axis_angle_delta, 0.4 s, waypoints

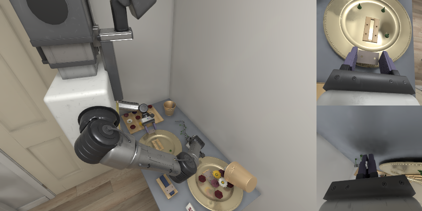R 529 48 39, 10 59 -80, -81 -42 -40, 3. L 274 218 62, 20 -74 -64, -97 -26 0, 57. Base. Camera 151 -542 975, 17 73 -66, 97 -23 0

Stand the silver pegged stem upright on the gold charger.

right position: 0.0 0.0 0.8; rotation: -0.07 -0.06 1.00 0.5; gripper: 0.0
left position: 0.0 0.0 0.1; gripper: 4.6
base: -0.1 0.0 0.0
